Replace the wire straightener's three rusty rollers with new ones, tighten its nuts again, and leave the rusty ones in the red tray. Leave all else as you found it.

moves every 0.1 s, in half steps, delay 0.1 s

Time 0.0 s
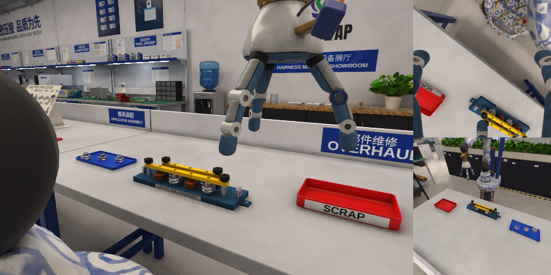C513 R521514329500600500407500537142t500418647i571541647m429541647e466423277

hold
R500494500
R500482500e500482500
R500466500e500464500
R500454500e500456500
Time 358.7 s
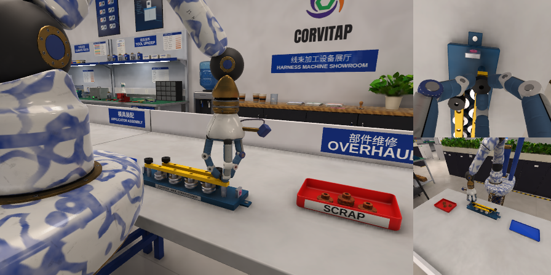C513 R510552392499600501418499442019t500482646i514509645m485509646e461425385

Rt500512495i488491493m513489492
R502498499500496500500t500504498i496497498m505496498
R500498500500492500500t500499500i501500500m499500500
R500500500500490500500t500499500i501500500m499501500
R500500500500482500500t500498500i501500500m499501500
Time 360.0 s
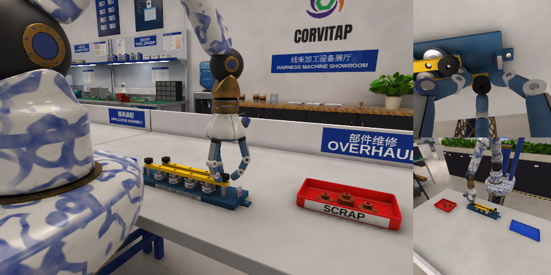C513 R510552392500600501546501411029t500477646i519511646m481511646e469421375

R500500500500382500500m499500500
R500500500500382500500
R500498500500382500500
R500498500501384502500
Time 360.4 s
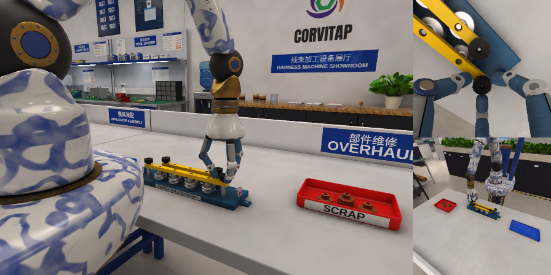C513 R510552392500600500598500481030t500476646i520512646m480512646e474419369

R500500500501382502500
R500500500500382500500
R500500500500382500500
R500500500500384500500
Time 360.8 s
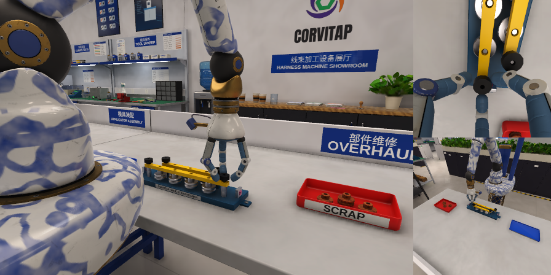C513 R510551392500600501577500564031t500476646i520512646m480511646e479419364

R500500500500382500500
R499500498500382500500
R500500500500384500500
R500500500500384500500
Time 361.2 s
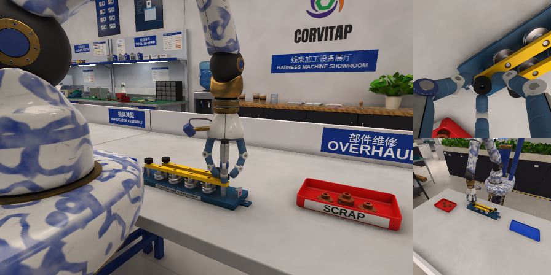C513 R510551392500600501498499600031t500476646i520512646m480511646e484419358

R500500500500382500500
R500500500500380500500e528508466
R500500500500382500500
R499500498500382500500
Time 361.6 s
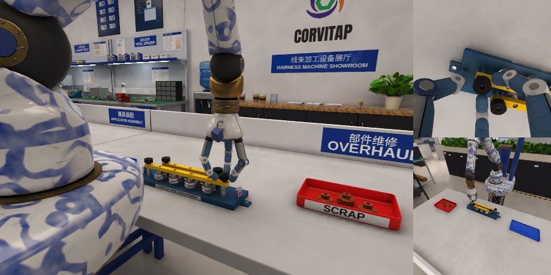C513 R510551392500600500421500561031t500476646i520512646m480511646e490421352

R500498500500384500500
R500500500500382500500
R500500500502382499500
R500500500502384499500
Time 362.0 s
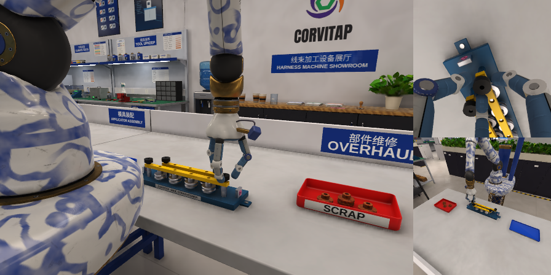C513 R511551392500600500403500478031t500476646i520512646m480511646e496423345

R499500498500382500500
R500500500500390500500
R500500500500430500500
hold
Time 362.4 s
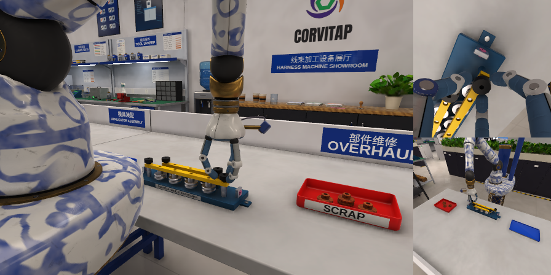C513 R511551391500600500450500413031t500476646i520512646m480511646e501427338

hold
hold
R500498500500498500500t500502500i498499500m502499500
R500498500500496500500t500504500i496498500m504498500
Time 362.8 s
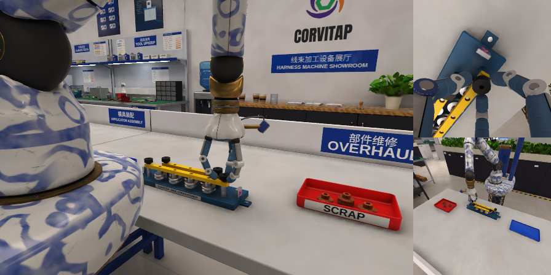C513 R511551391500600500454500411030t500476646i520512646m480511646e502428337

R500500500
R500500500500504500500t500504500i496498500m504498500
R500500500500506500500t500499500i496497500m504498500
R500500500500514500500t500499500i496497500m501500500
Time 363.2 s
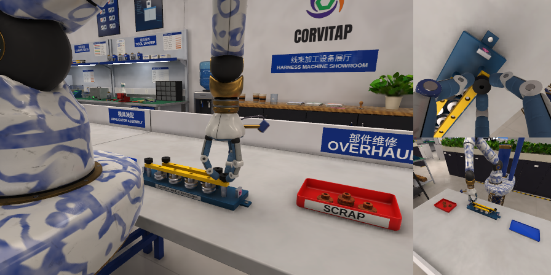C513 R511551392500600500454500411023t500480647i516510647m483510647e502428337

R500500500500554500500t500506498i493496497m507496497
R500500500500596500500t500512495i486493492m514492492
R498500501500616500500t500513495i485493491m515490491
R500500500500620500500t500512494i483493490m516489490
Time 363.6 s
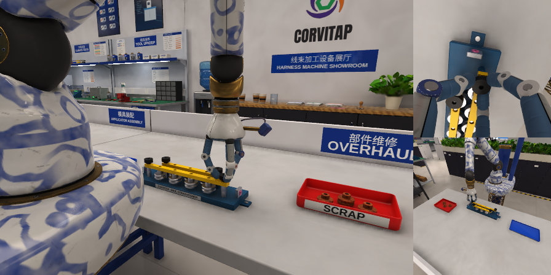C513 R510551391500600500417500444019t500481646i515507646m485510646e499426340

R501498502500620500500t500513494i481492489m518488489
R501498502500620500500t500514493i480492488m518487488
R501498502500620500500i480493488
R501498502500620500500
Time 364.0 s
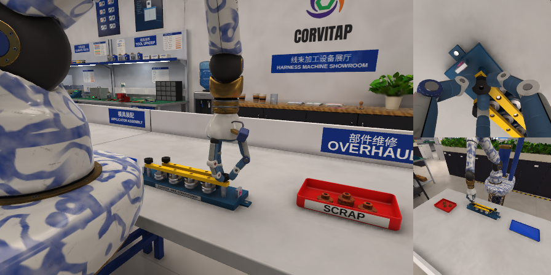C513 R510551391500600501404500530018t500482645i515506646m486510646e493422347

R502498499500620500500
R502498499500618500500
R502498499500620500500
R502498499500620500500
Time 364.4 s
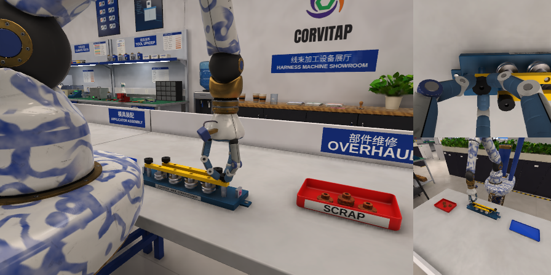C513 R510552392500600501464499593018t500483645i515507646m486511646e488420354

R502498499500620500500t500513494i479494488m518486488
R502498499500618500500
R502498499501618502500
R502498499501620502500
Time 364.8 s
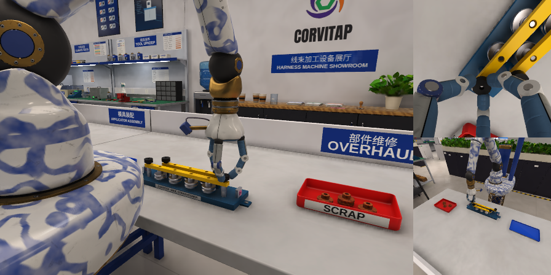C513 R510552392500600501550499587018t500483645i515507646m486511646e482419360

R501498497498620501500
R501498497498618501500e481500522
R501498497500618500500
R501498497500620500500
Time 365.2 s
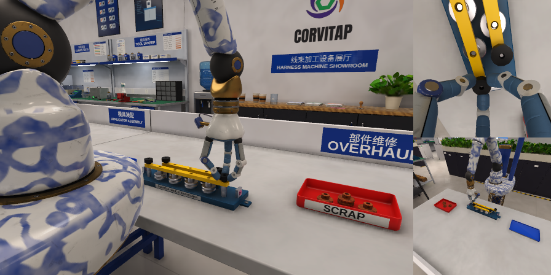C513 R510552392499600501599500515018t500482646i515507646m486510646e478419365

R500498496500622500500i479495488
R500498496500620500500
R498498497500618500500
R498498497500620500500
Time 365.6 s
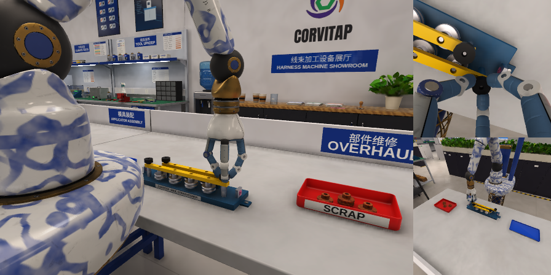C513 R510552392500600501573501431018t500482646i515507646m485510646e473420371

R498498497500618500500
R499500498499618503500
R497500499499620503500i479496489
R497498499500620500500
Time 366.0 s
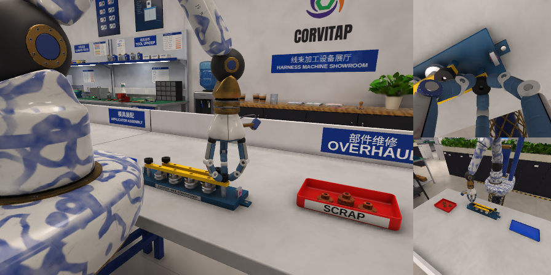C513 R510552392499600501492501400018t500482646i514507645m485510646e468422377

R497498499499618498500
R497500499498610501500
R498498501500568500500
R498498501500524500500
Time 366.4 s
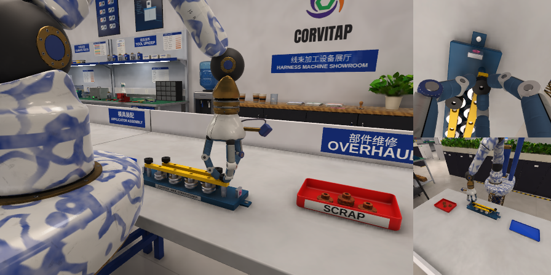C513 R510552392499600501421500438018t500483646i514508646m485510646e462425384

hold
hold
R498498501500496500500t500507497i489497495m510493495
R498498501500492500500t500499500i499500500m501500500
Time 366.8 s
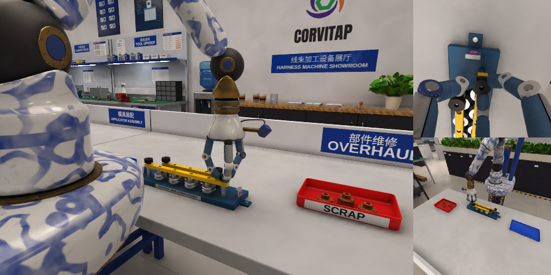C513 R510552392499600501418500442019t500483646i514508646m485510646e461425385

R498498501500490500500i501500500m499500500
R498500501500480500500t500498500i501501500m499501500
R500500500500442500500i501501499m498501499
R499500498498404501500t500498499i501501499
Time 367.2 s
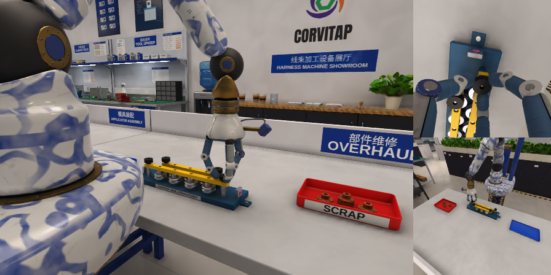C513 R510552392499600501427500432023t500480646i517509647m483511647e461425384

R499500498500388500500m498501500
R500500500500384500500t500499500
R500498500500384500500
R500498500500384500500t500501500
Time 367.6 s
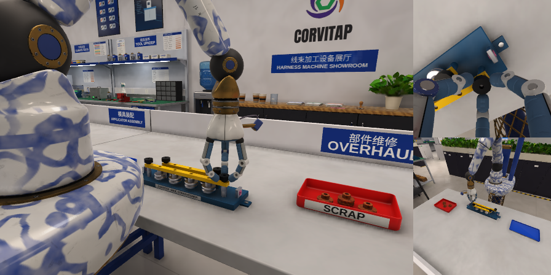C513 R510552392499600500502500400027t500478645i517510646m481512646e466422379

R500500500500384500500t500500501i502501500m499500500
R502500499500384500500
R500500500500384500500
R500498500500386500500t500499500i501501501
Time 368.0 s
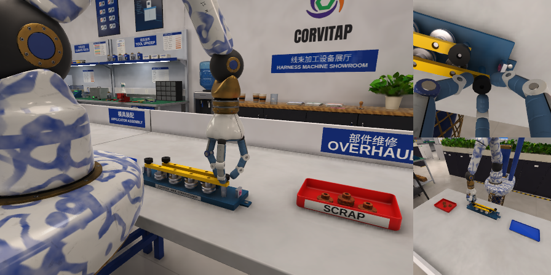C513 R510552392500600500578500437028t500478646i519511646m481512646e472420373

R500498500500384500500i501501501e530494465
R500500500501384502500t500499500m499500500
R502500499501384502500t500499500
R500500500500384500500
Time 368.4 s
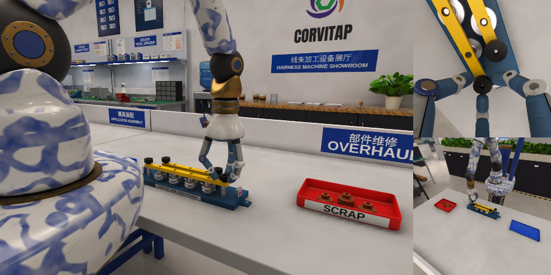C513 R510552392499600501598500519030t500477646i520512647m480512646e477419366

R498500501500386500500
R500498500500384500500
R500498500500384500500
R500500500500384500500
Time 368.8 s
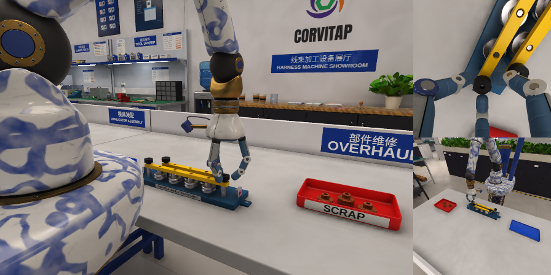C513 R510551392500600501549500587031t500477646i520512647m480512646e482419360

R500500500500384500500
R500500500500386500500
R499500498500384500500
R499500498500384500500
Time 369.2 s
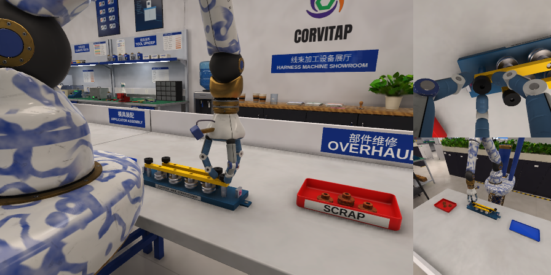C513 R510551392500600500464499593031t500477646i520512647m480512646e487420355

R500500500500384500500
R500500500500386500500
R500500500500384500500
R500500500500384500500
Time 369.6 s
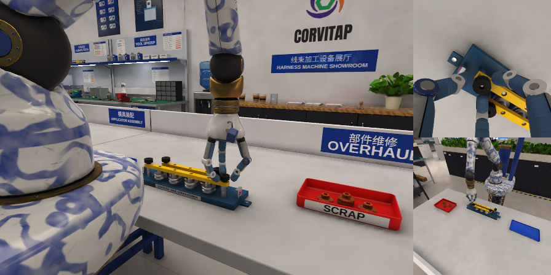C513 R510551392500600500405500532031t500477646i520512647m480512646e492422349

R500500500500386500500
R500500500500384500500
R500500500502384499500
R500500500502392499500
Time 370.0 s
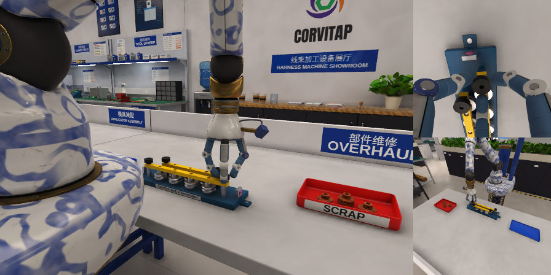C513 R511551392500600500414500449031t500477646i520512647m480512646e498425342

R499500498500434500500
R500500500500476500500
hold
hold
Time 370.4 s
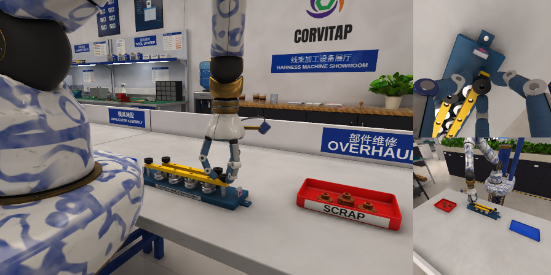C513 R511551392500600501442501418031t500477646i520512647m480512646e501427338

R501500497500498500500t500502500i498498500m502499500
Rt500505500i496497500m504498500
hold
R500500500500504500500t500505500i495498500m504498500
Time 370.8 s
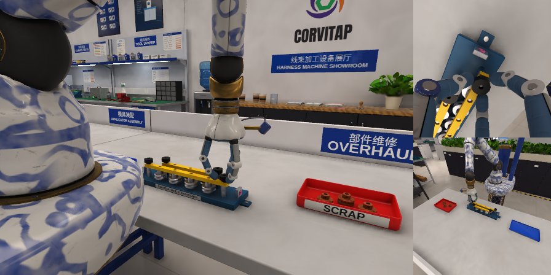C513 R511551391500600501443501418026t500479647i518510647m482511646e501427338

R500500500500506500500t500499500i495498500m504497500
R500500500500514500500i495498500m499500500
R500500500500552500500t500505498i496497498m504497498
R500500500500594500500t500512495i489493493m512493493
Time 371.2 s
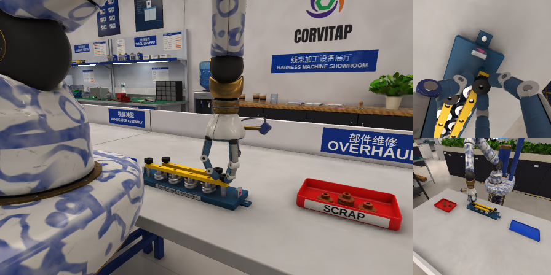C513 R511551391500600501435501424023t500479647i515508647m483511647e501427338

R498500501500614500500t500517492i483491489m519488489
R498498501500616500500t500517492i480491488m520487488
R498498501501616502500i480493488
R500498500501616502500t500515493m518486488
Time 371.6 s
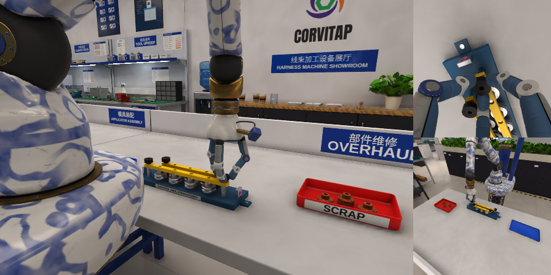C513 R510552391500600501400500498018t500483646i515506646m485511646e496423345

R501498502498616501500i479494488
R501498502498618501500m517485488
R501498502500616500500
R501498502500616500500
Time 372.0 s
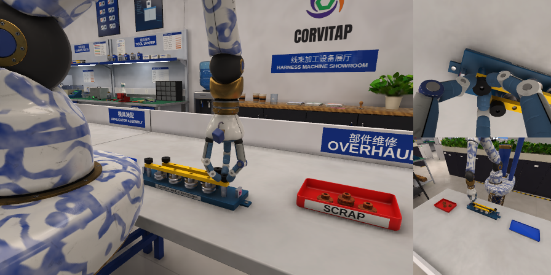C513 R510552391500600501434499575018t500483646i515506646m485511646e490421351

R501498502500618500500
R503498501500616500500
R502498499500618500500i478494488m517484488
R502498499500616500500
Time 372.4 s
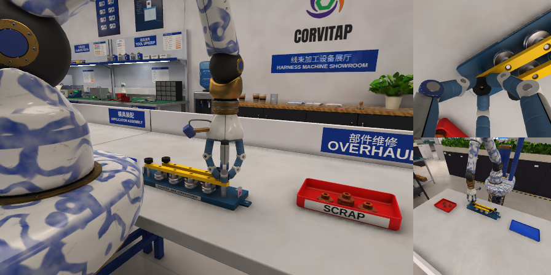C513 R510552392500600501517499599018t500483646i515506646m485511646e485420358

R502498499500616500500
R503498498500618500500
R503498498500616500500i478495488
R502498496500616500500
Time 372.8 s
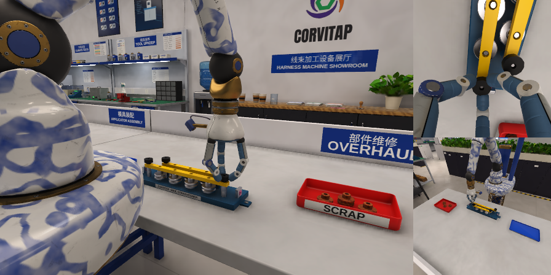C513 R510552392500600501587500550018t500483646i514507646m485510646e480419363

R502498496500616500500
R500498496500616500500
R500498496500616500500
R500498496499616503500e482504521
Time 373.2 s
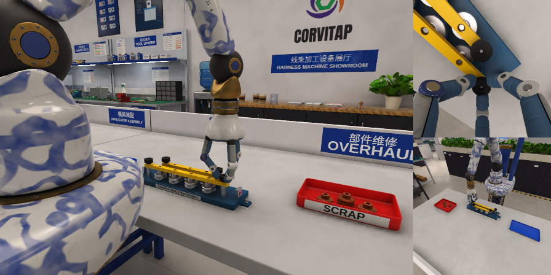C513 R510552392500600501594500466018t500483646i514507646m484510646e475420369

R500498496499616503500
R498498494500616500500
R497498495499616498500
R496498498498618501500
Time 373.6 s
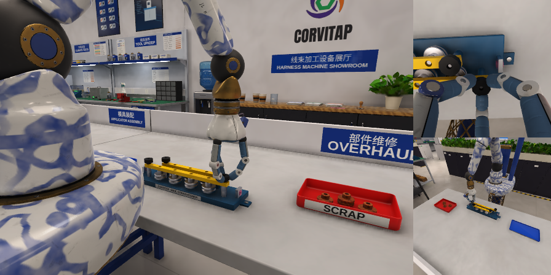C513 R511552392500600501533501406018t500483646i514507646m484509646e471421374

R496498498499616503500
R496498498498616501500
R496498498498618501500i478496488
R496498498500608500500
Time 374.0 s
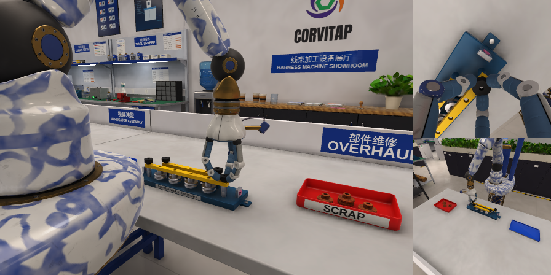C513 R510552392499600501449500414018t500483646i514507646m484510646e465423381

R497498499500570500500
hold
Ri476498488m516481488
hold
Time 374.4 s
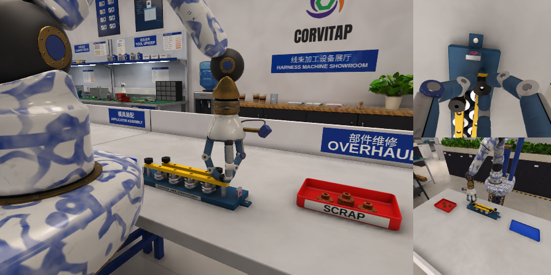C513 R510552392500600501418500442018t500484646i515506646m485512646e461425385

R497498499498506501500
R497498499498542501500
R497498499501574502500i476500488m515480488e485508514
R496498500501556502500
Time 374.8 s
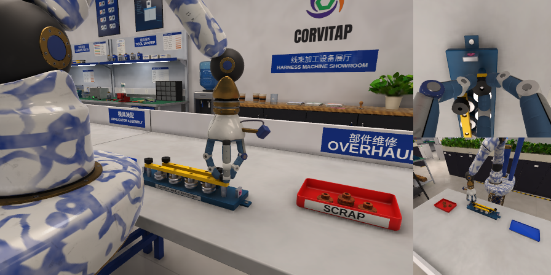C513 R510552392500600501408500460018t500484646i515505646m485512646e460426386

hold
Rt500513494i475502488m514478488
hold
Rt500510495i481498490m514486491
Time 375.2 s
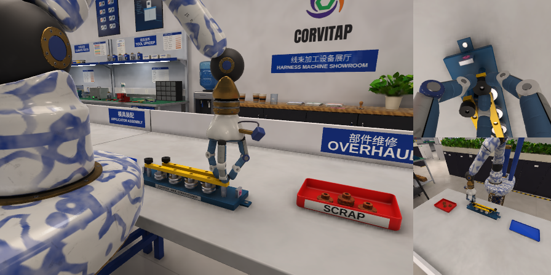C513 R510552391499600501403500476018t500484646i515505646m485512646e459427388

Rt500503499i493500498m504494498
R498500501500498500500t500499500i500501500m499500500
Rt500499500i501501500m498500500
R497500499498500501500t500498500i501502500m498500500
Rt500498500m498500500
R497498499500498500500t500494500i505505500m495502500
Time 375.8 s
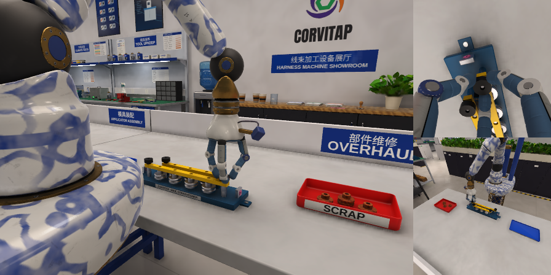C513 R510552392500600501403500476023t500482646i518505647m484514646e459427388

R499488498500500500500t500487500i510510499m489504500
R500474500500500500500t500484500i514513499m485506500
R500452500500484500500t500482500i515512500m483507500
R499432498500466500500t500483500i515510500m482508500
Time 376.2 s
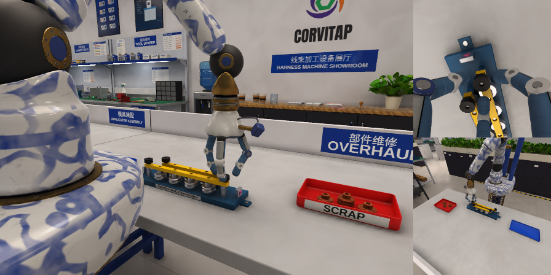C513 R510549392500600501403500476044t500470646i526514646m475517646e457426386

R499414498500452500500t500483500i515509500m484508500
R500404500498442501500m490505500
R502408499498438501500
R502418499498436501500m498501500
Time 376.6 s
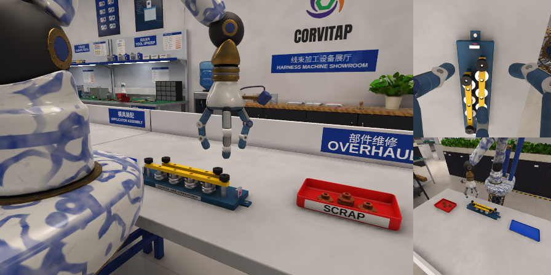C513 R510532392500600501416500445084t500450647i543525646m457525647e451416375

R500440500498438501500
R501460502500442500500
R500480500500464500500
R500492500500488500500
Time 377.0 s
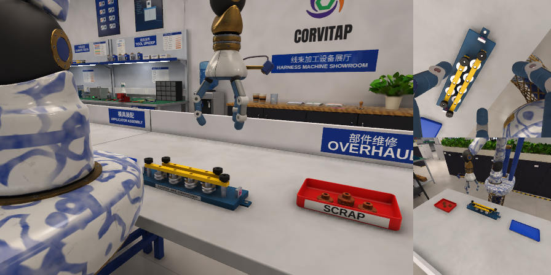C513 R510518391500600501450500413088t500448646i545526646m455526647e449410362

hold
hold
hold
hold
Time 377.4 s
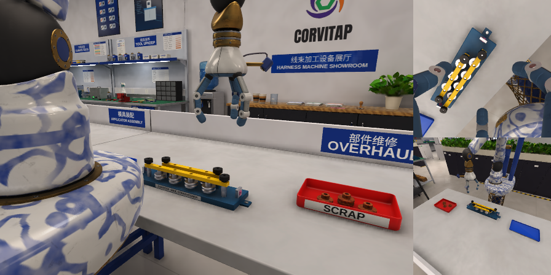C513 R510517392500600501455501411089t500448646i546526646m455526647e449409361

hold
hold
hold
hold
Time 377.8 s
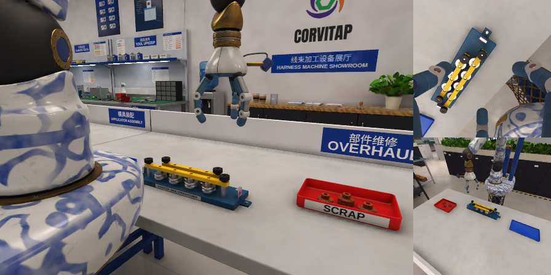C513 R510517391500600501455501411089t500448646i546526646m455526647e449409361

hold
hold
hold
hold
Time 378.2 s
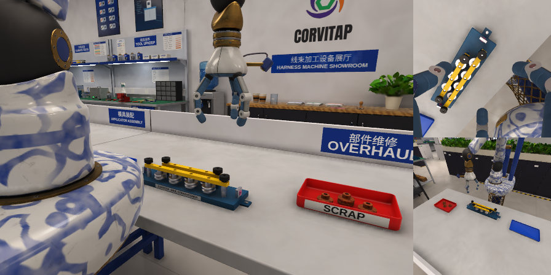C513 R510517392500600501454501411089t500448646i546526646m455526647e449409361

done
